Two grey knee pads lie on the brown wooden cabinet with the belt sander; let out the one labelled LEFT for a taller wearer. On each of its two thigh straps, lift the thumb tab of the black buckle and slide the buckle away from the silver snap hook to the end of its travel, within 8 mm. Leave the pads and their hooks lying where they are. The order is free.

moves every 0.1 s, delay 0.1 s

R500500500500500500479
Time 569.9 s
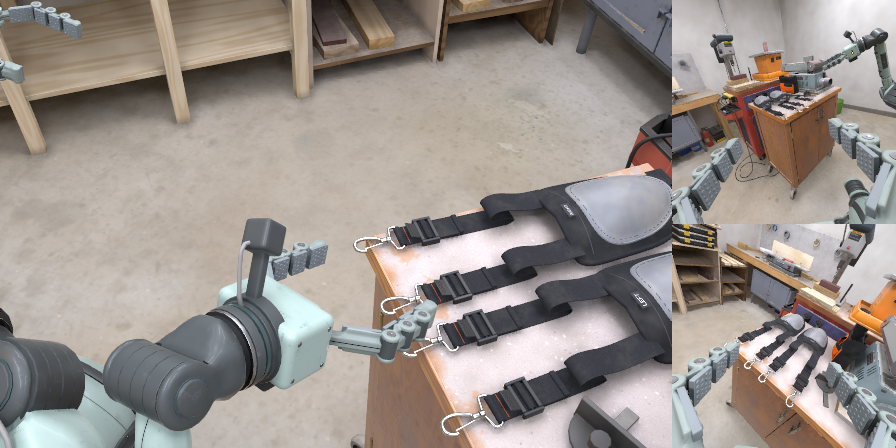C547 R506628351563540567576489436116e465676266 L400633453592516466466493406116e282679456

R503502500497499500500
R508506501493497501500
R513510501489495502500
R517513501486494502500
R519514501484494502500
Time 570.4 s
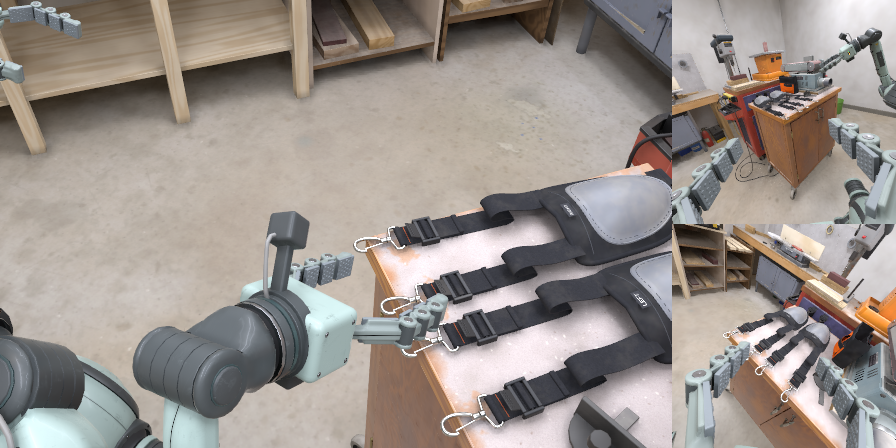C547 R511631351557551564580481443095e468672266 L400633453593516466466493406116e282679456

R519515500483494502500
R518516500484494502500
R517517500484494502500e514485509
R517517499483494502500
R518516499483494502500
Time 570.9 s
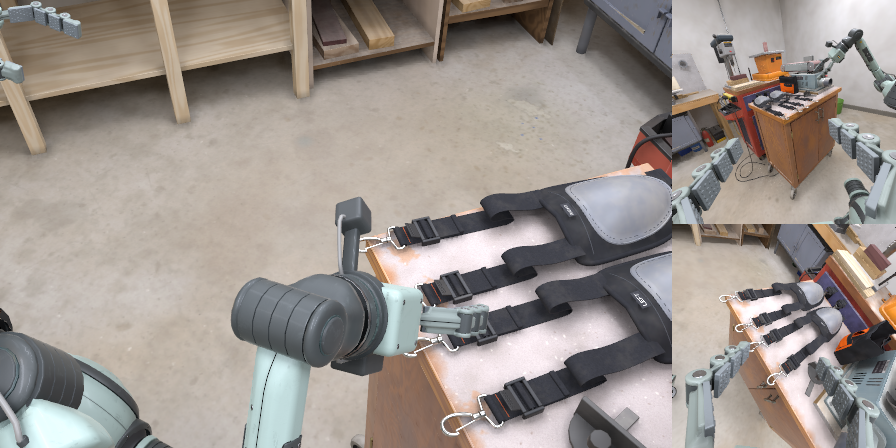C547 R521640351547572551587470462095e475663270 L400633453593516466466493406116e282679456

R517517500484494502500e508479505
R516518500484494502500e504477501
R516517499484494502500e505475503
R516517499483493502500e507477507
R516518500483493502500e508479508
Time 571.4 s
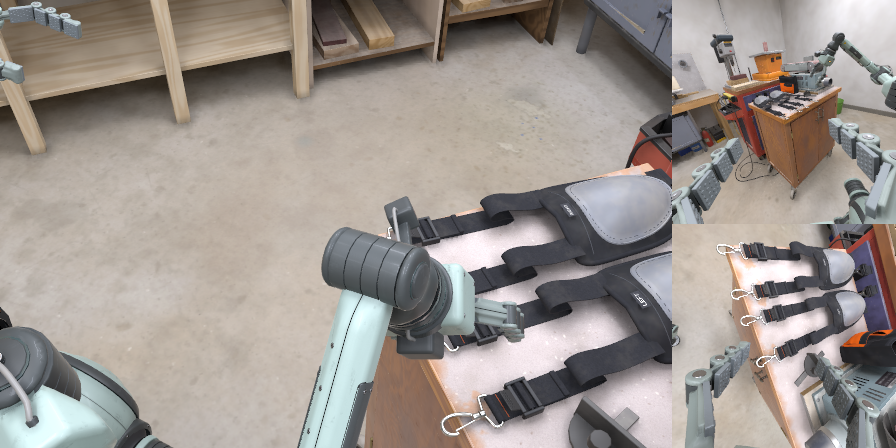C547 R531650351538587531593465484095e479650272 L400633453593516466466493406116e281678456

R516518500484494502500e509481510
R515517500484494502500e511483513
R515517500484494503500e511482514
R514518500484494504500e513485517
R514517500484494505500e515489520
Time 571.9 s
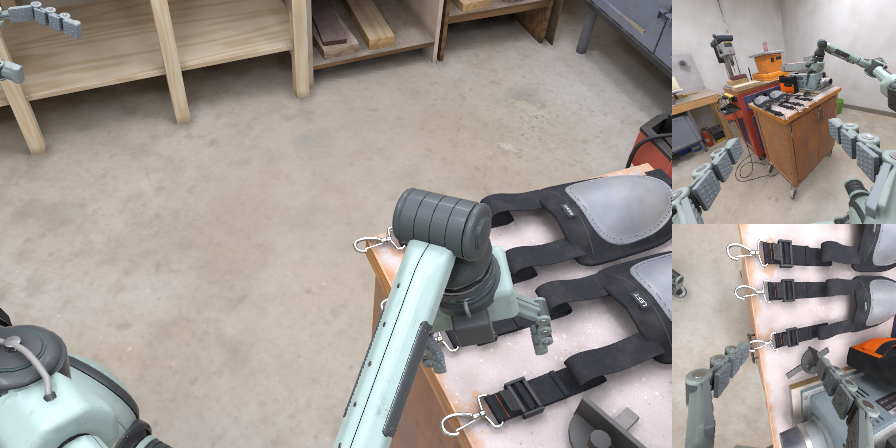C547 R539660351529595506595470506095e485641280 L400633453593516466466493406116e282679456

R513517501485494505500e516493522
R513517501485494505500e517498524
R512515502486494505500e517504524
R510513502488495504500e514505521
R509512501489496504500e511500519
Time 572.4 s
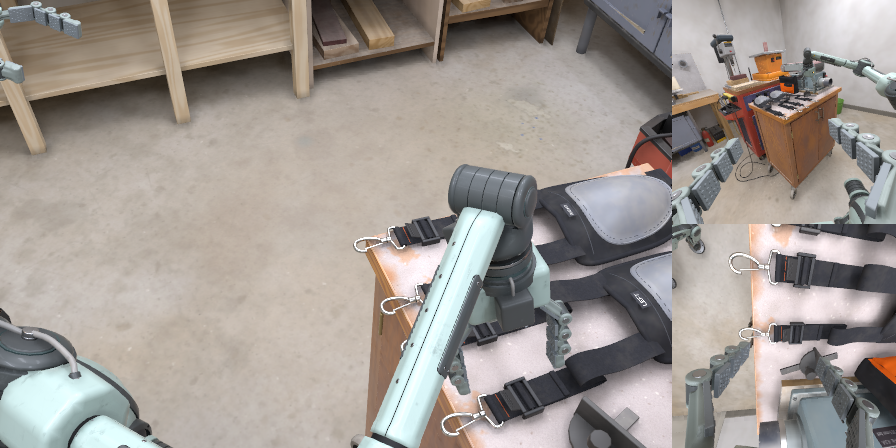C547 R546669351520596483596484524095e494641293 L400633453593516466466493406116e282679456

R508511501489496504500e507494515
R508511501490496503500e506492514
R507510501491496503500e505492513
R507510502491497503500e504487514
R508512502490496504500e501474516
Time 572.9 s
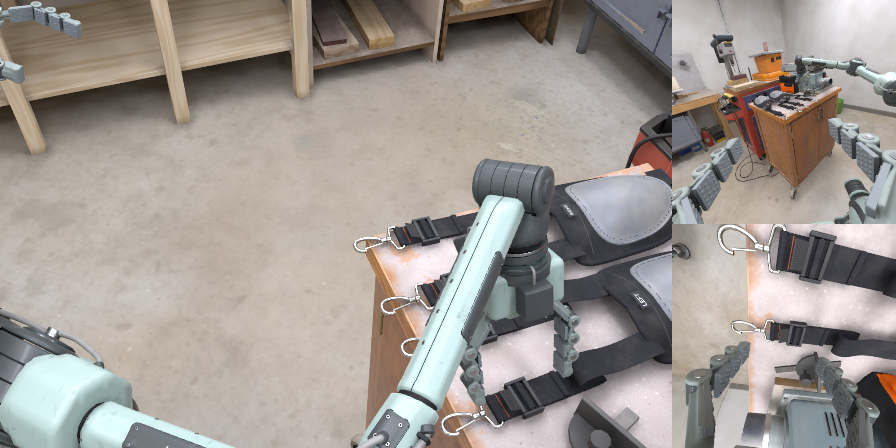C547 R550674352515593466595497532095e498636302 L400633453593516466466493406116e282679456

R508512503490495504500e500468520
R507510503492496503500e500474520
R505507502494498502500e500484515
Re500493507
hold
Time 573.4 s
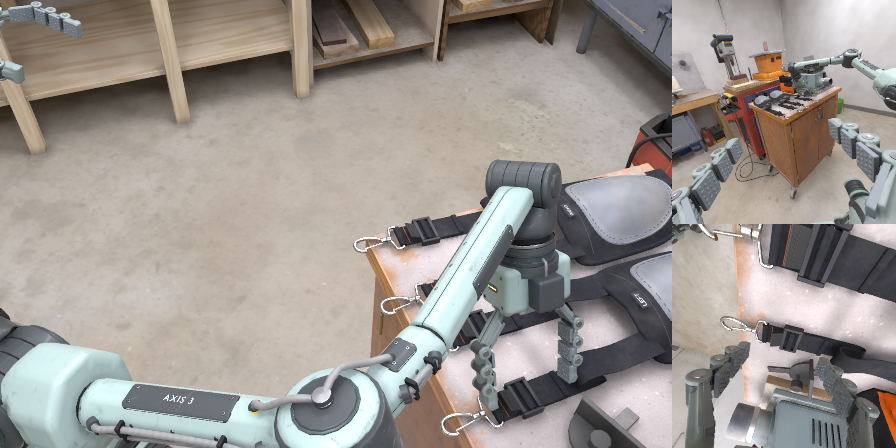C547 R553679353512588454593507537095e498624311 L400633453593516466466493406116e282679456

hold
hold
R501501500
R502503501
R503504501e499495503
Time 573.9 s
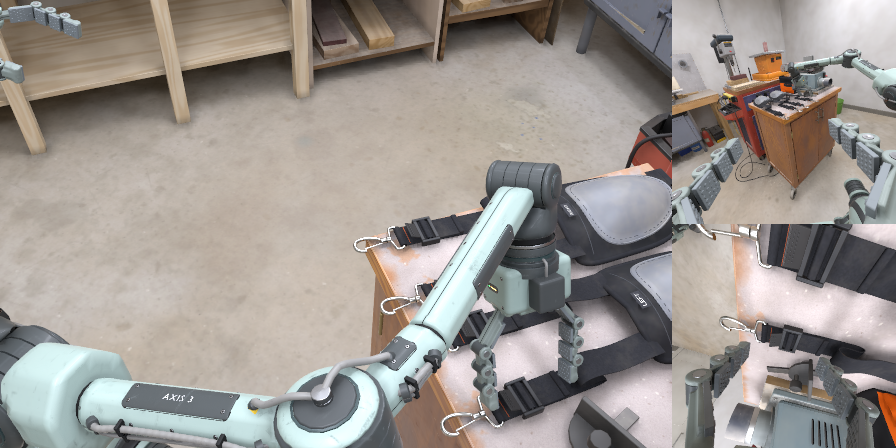C547 R554680353512588454593507537095e498624311 L400633453592516466466493406116e282679456

R503504501e499492505
R503503502e499493505
R503504502e499493505
R504504501e499493505
R504503501e499493506
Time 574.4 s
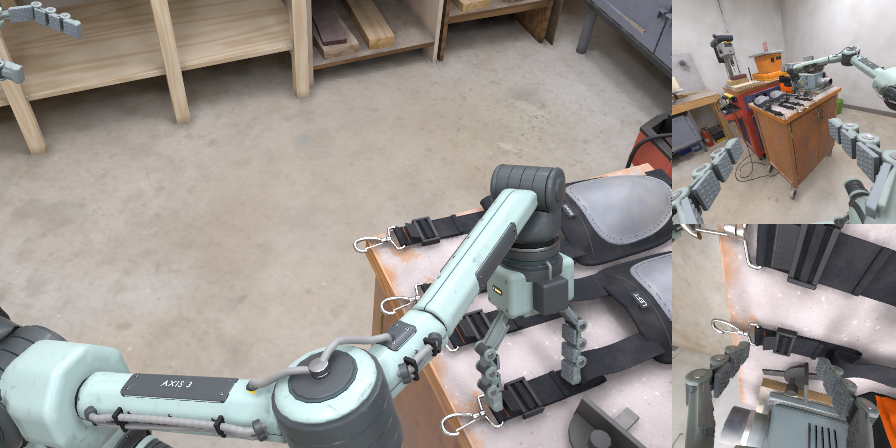C547 R556682354512588454593507537095e498620314 L400633453592516466466493406116e282679456

R504503502e499494506
R502504502e499496504
R502505501
R501505500
R500504500
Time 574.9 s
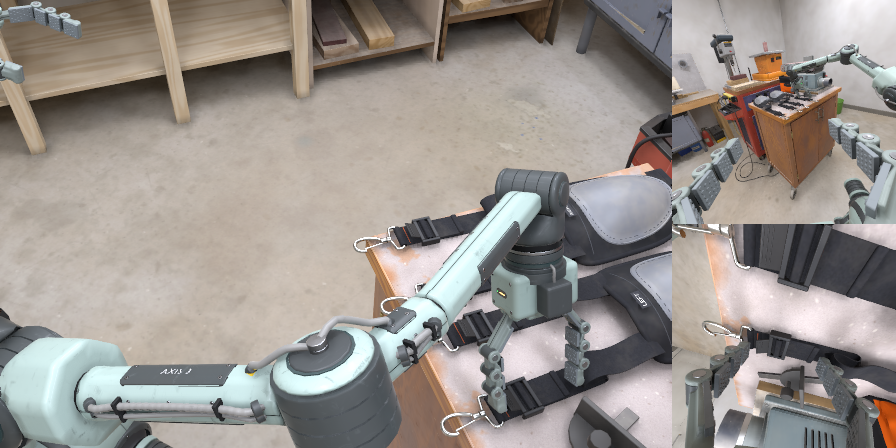C547 R557684354512588454593507537095e498619316 L400633453593516466466493406116e282679456

R500503500
R500503500
R500503500
R500504500
R500500500
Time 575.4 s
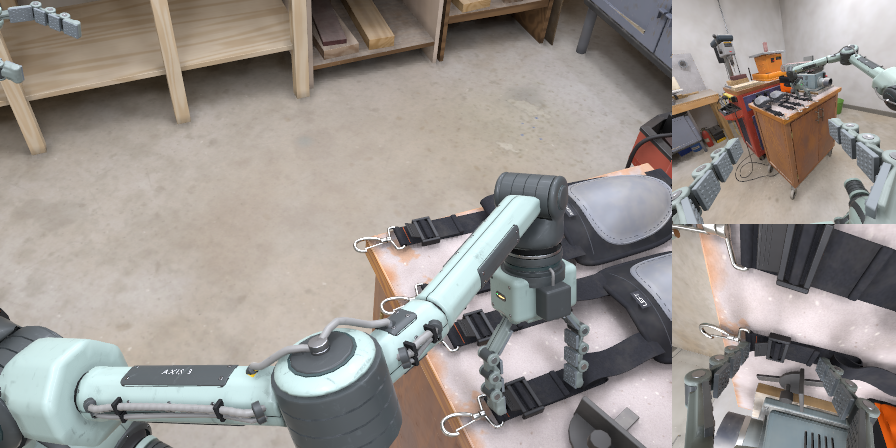C547 R557685354512588454593507537096e498619316 L400633453593516466466493406116e282679456

hold
hold
hold
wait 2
R500500501500500500493
R500499501500500500486
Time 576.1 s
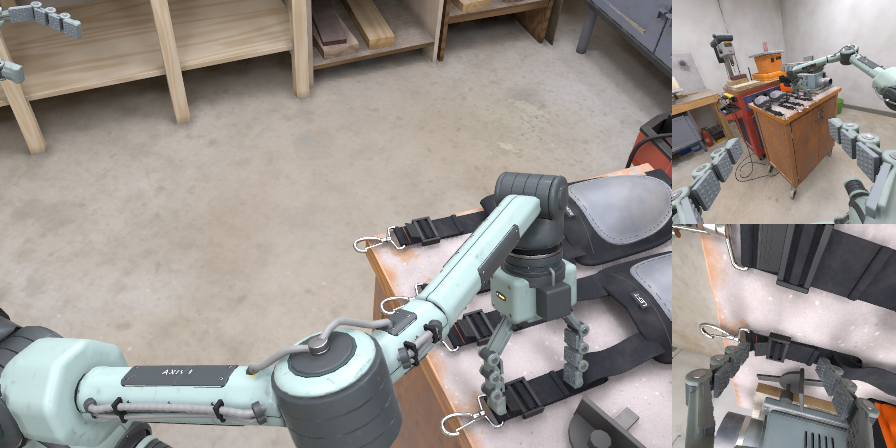C547 R557685354512588454593507537095e498619316 L400633453592516466466493406116e282679456

R500498501
R501498501
hold
R500500501
hold
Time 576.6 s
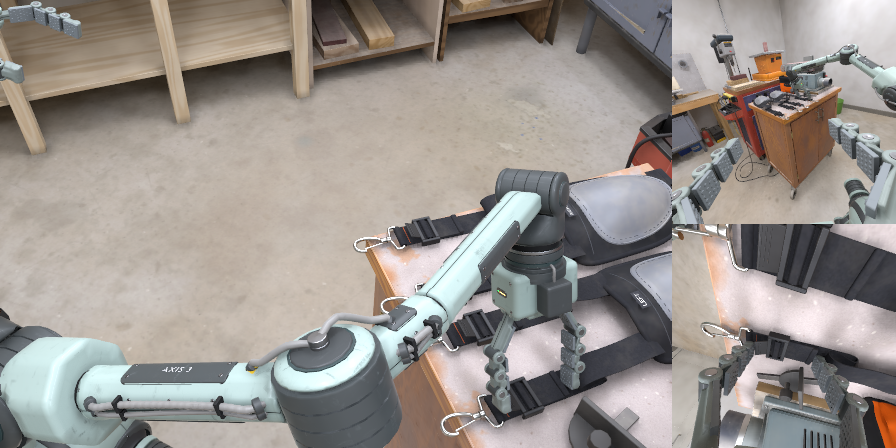C547 R557684355512588454593507537083e498618317 L400633453593516466466493406116e282679456

hold
hold
hold
R501500500499500501500
R502500501499500503494
R502499501499500504500
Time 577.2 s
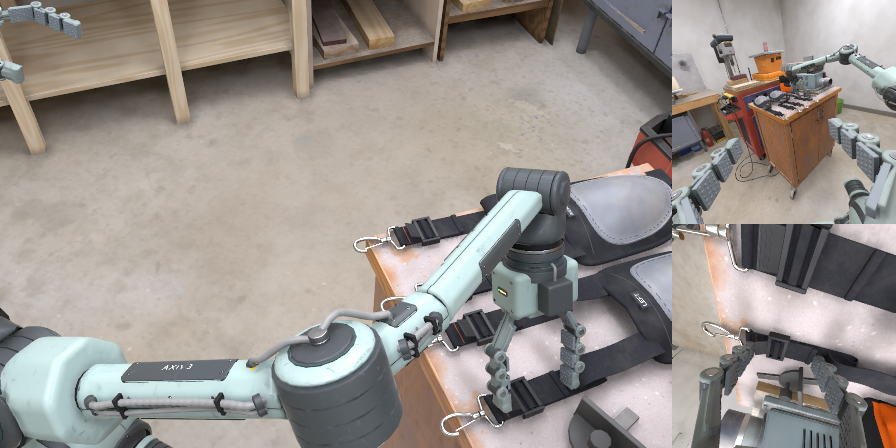C547 R557684355510588453593509537082e498618318 L400633453593516466466493406116e282679456

R502499501499500504490
R502499501499500503490
R502499501499500502490
R502500501500500500490
R502502501500500499490
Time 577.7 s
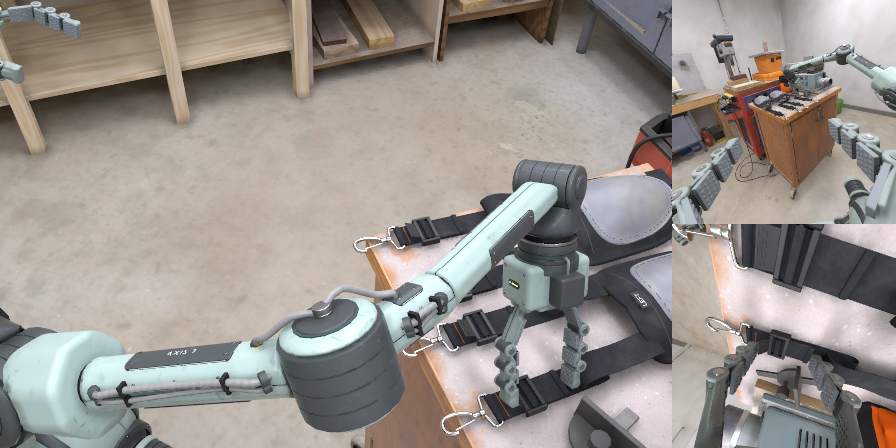C547 R558683356505587452592514536074e499617322 L400633453593516466466493406116e282679456

R503501501
R503502501501500499490
R504502501501500498490
R504502501501500498490
R504502501
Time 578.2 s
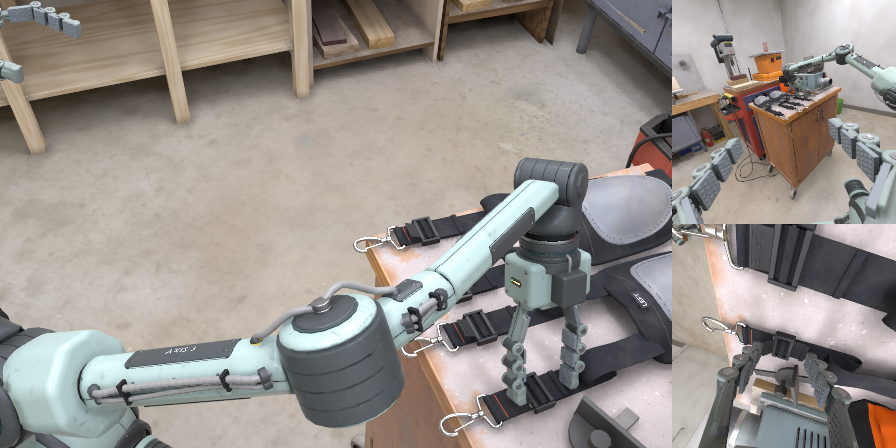C547 R559682357507588453592512537058e499617323 L400633453593516466466493406116e282679456

R503503501500500498491
R503502501500500498500
R503502501501500498490
R504502501501500499490
R503502501500500499490
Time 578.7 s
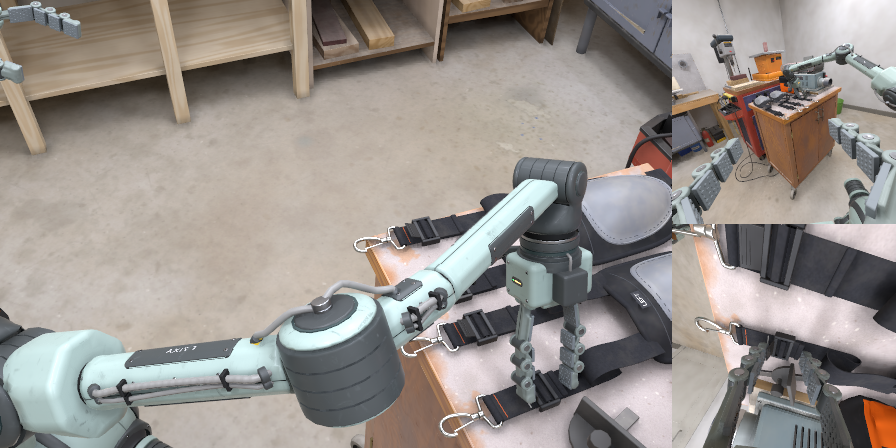C547 R561683357509588453593510537045e499617323 L400633453593516466466493406116e282679456

R503503501500500499500
hold
hold
hold
R499503499501500498515
R497503498502500496500
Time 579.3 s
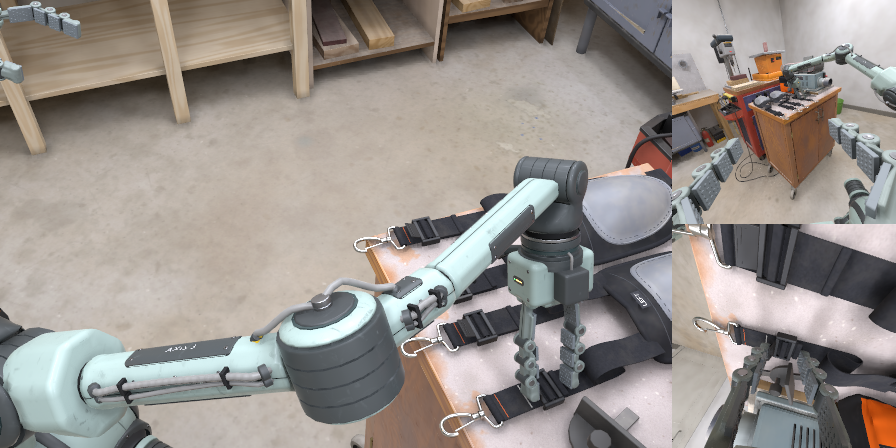C547 R561683357510588453593509537043e498617323 L400633453593516466466493406116e282679456

R496503497502500497500
R496503497501500498521
R497502498501500497500
R496501499501500497500
R497501499501500498500
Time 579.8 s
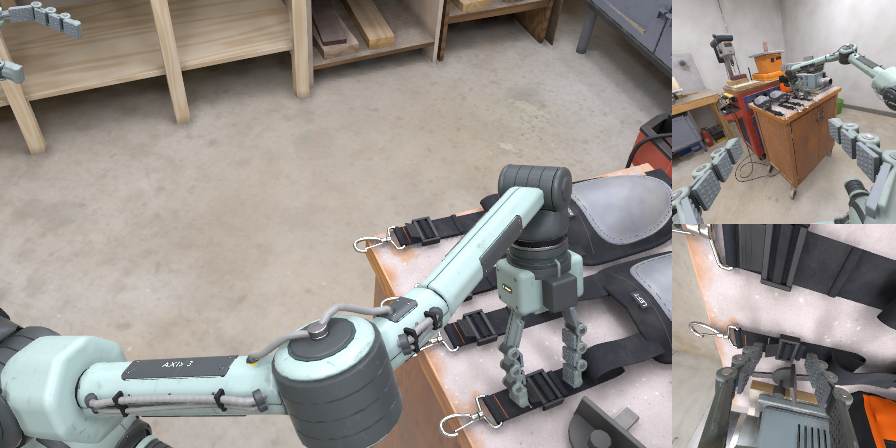C547 R559683356516588456593502537064e497618316 L400633453592516466466493406116e282679456

R499500499
R500496499
R499491500500500501530
R496486501501501501500
R492483504502501502500
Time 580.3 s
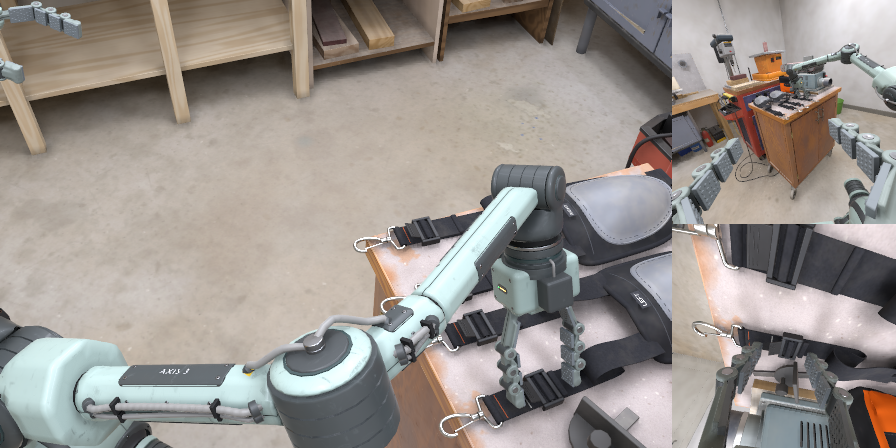C547 R558681356516589457593501537064e497617315 L400633453592516466466493406116e282679456

R486484510507501504500
R482486517512501506500
R481491522514502507500
R482497525513502507500
R483503526514502507500
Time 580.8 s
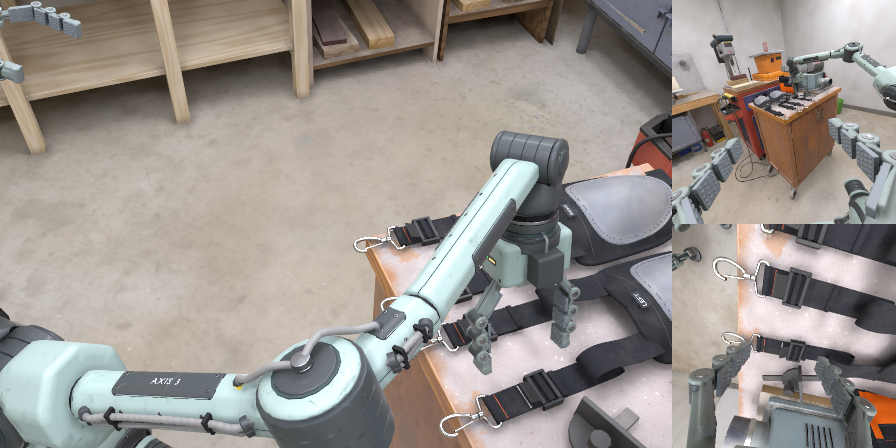C547 R549674366506597475594503535094e496618312 L400633453592516466466493406116e282679456

R484506526514502508500
R488508523512502507500
R493510519510502505500
R497512513506501503500
R501512509
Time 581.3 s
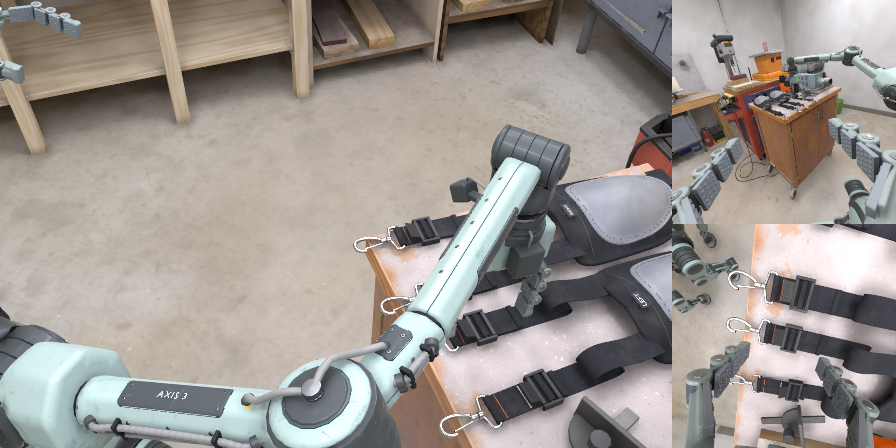C547 R543678377495600494594506533094e498623311 L400633453592516466466493406116e282679456

R501508505501500500500
hold
hold
hold
R503503501
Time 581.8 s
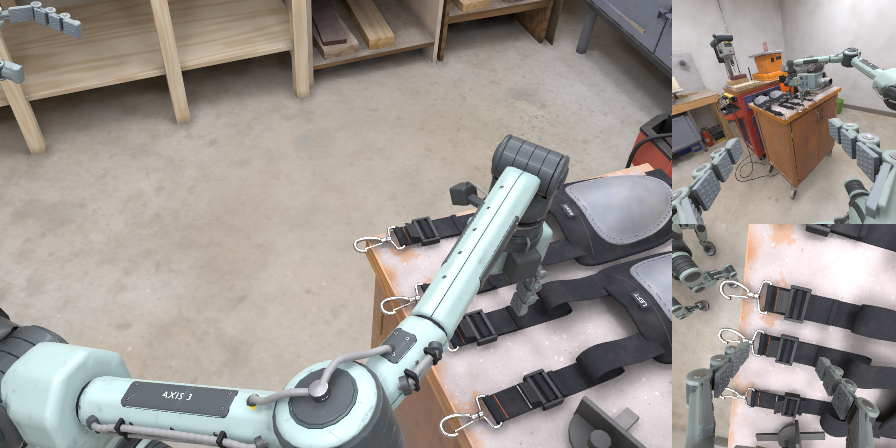C547 R543680379495600496594506533094e498623311 L400633453593516466466493406116e282679456

R505505503500500501500
R506507504
R506507503
R505507501
R504506501
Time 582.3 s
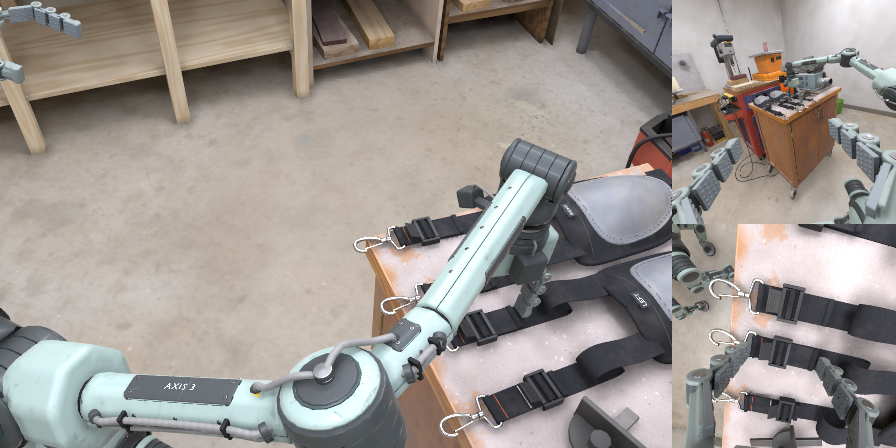C547 R546683380494600496594507533095e499623314 L400633453592516466466493406116e282679456

R502505501
R500503500500500500493
R500502500
R501500500500500500486
R501498500
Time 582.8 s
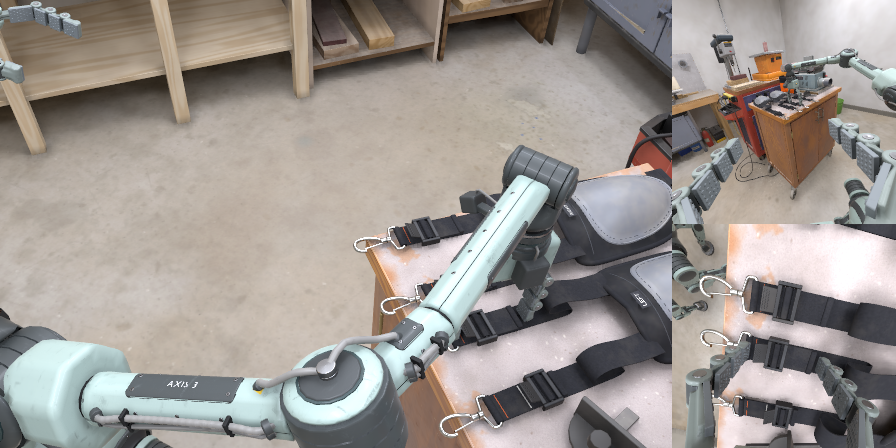C547 R547685380494600496594507533095e499623315 L400633453593516466466493406116e282679456

R500498500
hold
R500500500
hold
hold
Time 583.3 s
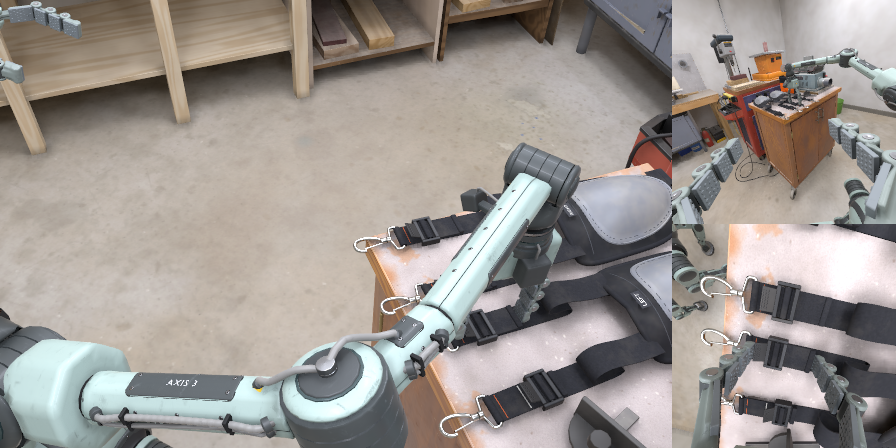C547 R547685380494600496594507533082e499623315 L400633453592516466466493406116e282679456

hold
hold
R501500501499500501500
R502499501498501503494
R502499501498501504500
R502499501499500503490
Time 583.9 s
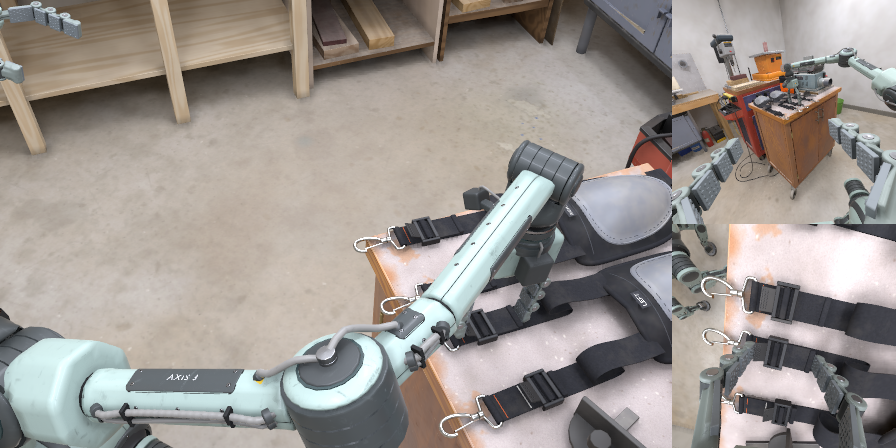C547 R548684380490599493594512532082e499621319 L400633453593516466466493406116e282679456

R503499501499500502490
R503499501499500502490
R503500501500500501490
R502501501501500499490
R502501501
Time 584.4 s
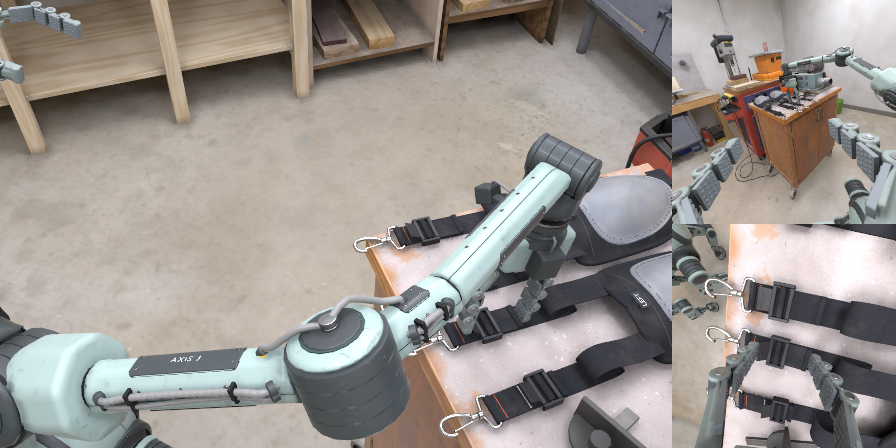C547 R549683381487599493594515532070e500620322 L400633453593516466466493406116e282679456

R503502501500500498490
R504502501
R504502501501500498490
R504503501501500498490
R504503501501500497490
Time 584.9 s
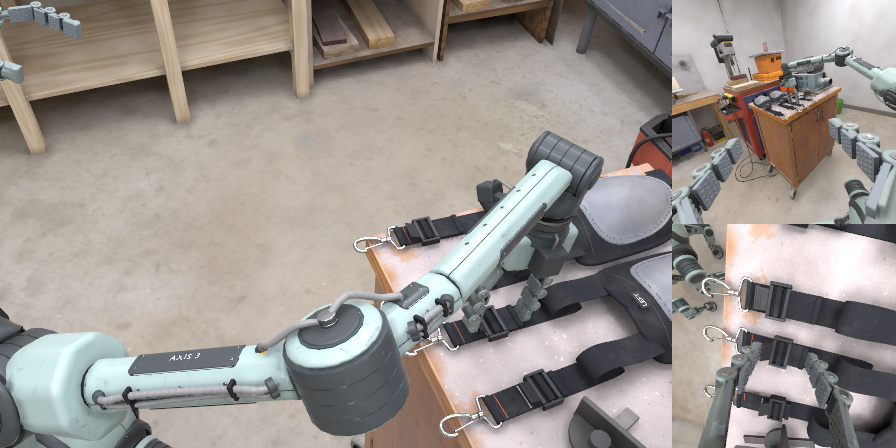C547 R550683381489599493594513532059e500620323 L400633453593516466466493406116e282679456

R504503501501500497491
R504503501501500498490
hold
R503503501500501498490
hold
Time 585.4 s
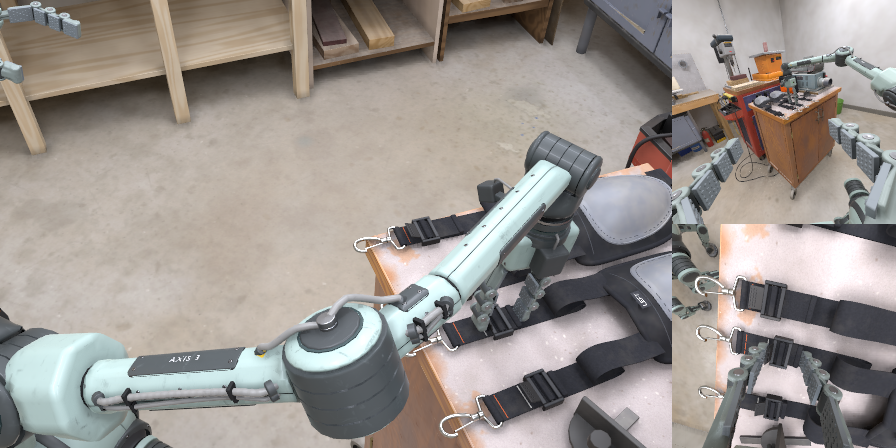C547 R551683382492599494594510532044e500620322 L400633453593516466466493406116e282679456

R503503500501500499500
hold
hold
R501503500500500500496
hold
R501503500500500499515
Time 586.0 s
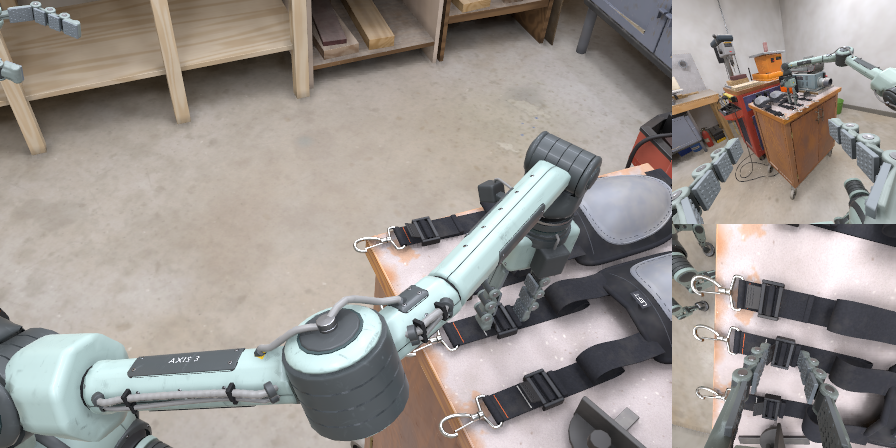C547 R552683382492600495594509532043e500620322 L400633453593516466466493406116e282679456

R499503499500500498508
R497504498501500497515
R496504498501500497500
R496502498501500497514
R496501499501500497500
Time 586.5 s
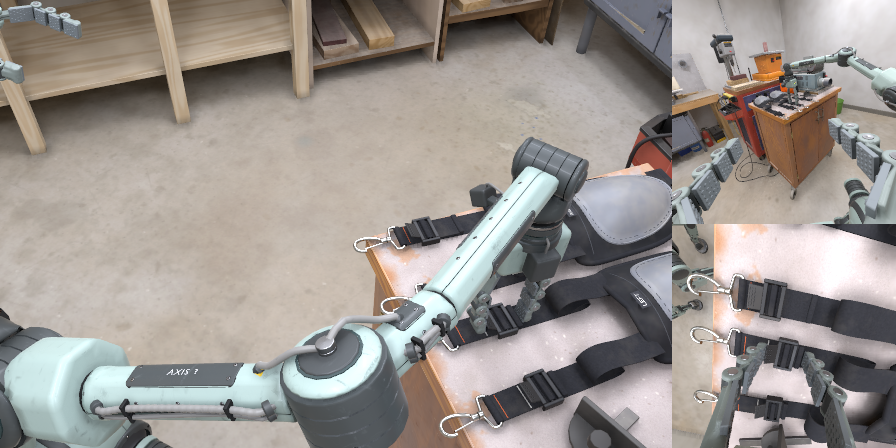C547 R550684381498600496595504532063e499621317 L400633453592516466466493406116e282679456

R497501499501500497500e500508489
R498500499501500498500
R499499500
R499495500
R499490500500500501530
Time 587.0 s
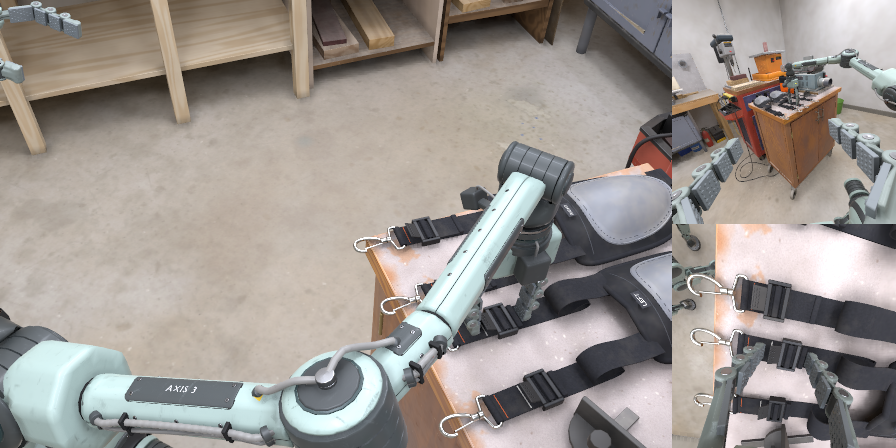C547 R549683381501600497595500532065e499623314 L400633453592516466466493406116e282679456

R497484499
R494478498500500499500
R490471497502500493500
R486467495504500487500
R483466494505500485500
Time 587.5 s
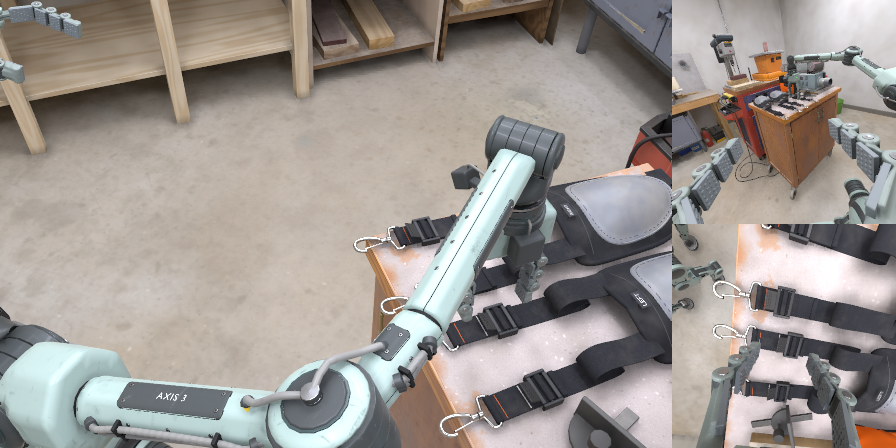C547 R545670380511599501594490532080e496623306 L400633453592516466466493406116e282679456

R480468493505500485500
R478469493505500484500
R476471492505500485500e484496474
R477476492504500487500e480485476
R480480492503500490500e484491481
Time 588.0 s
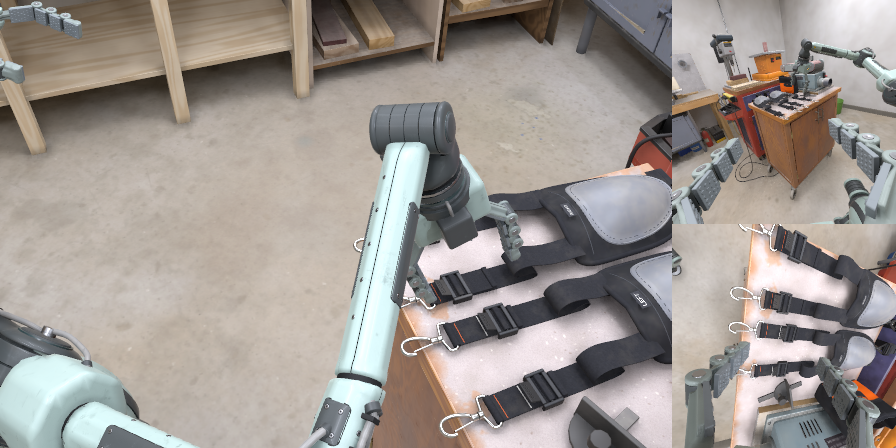C547 R533653376539591511586459530095e489625291 L400633453592516465466493406116e282679456

R485487495502500493500
R490491496501500495500
R495495498501500497500
hold
R500501500
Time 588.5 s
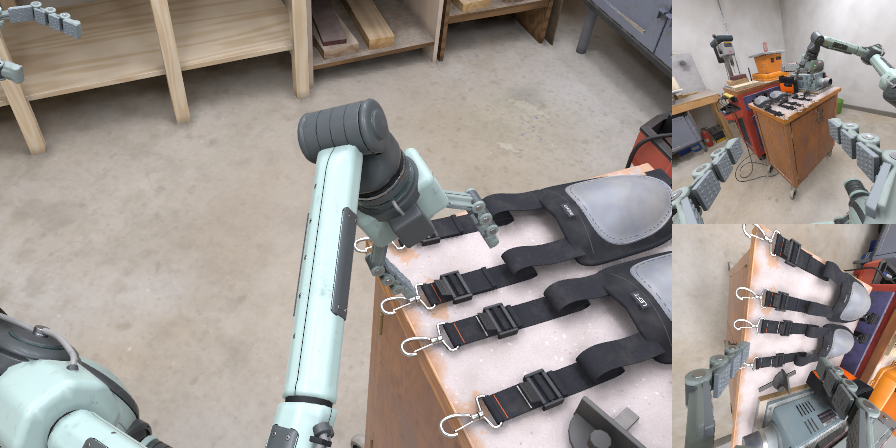C547 R528649374548587513582451528095e485624287 L400633453592516466466493406116e282679456

hold
hold
hold
hold
hold
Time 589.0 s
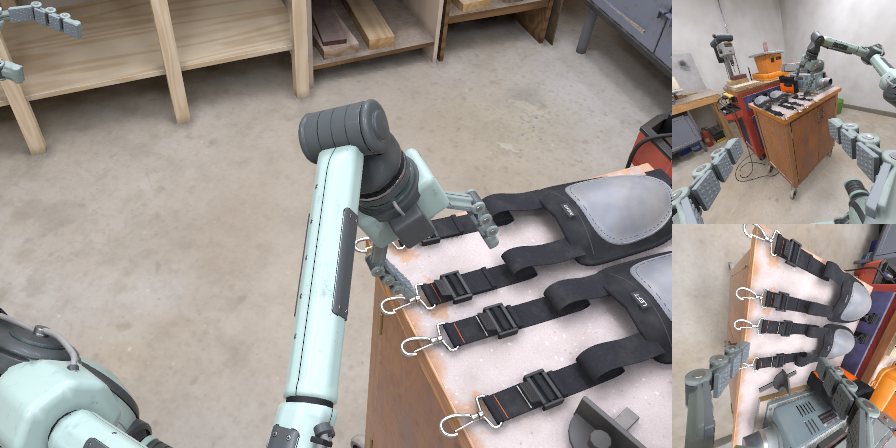C547 R528649374547587513582451528095e485624287 L400633453592516466466493406116e282679456

hold
hold
hold
hold
hold
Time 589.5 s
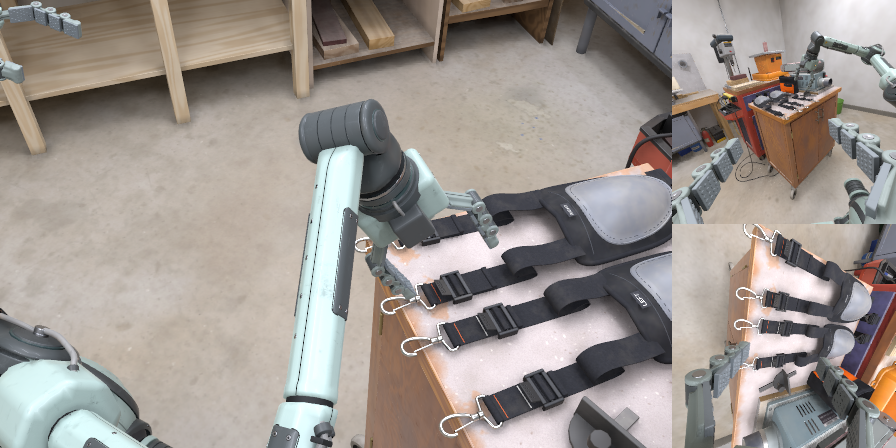C547 R528649374547587513582451528095e485624287 L400633453592516466466493406116e282679456

done
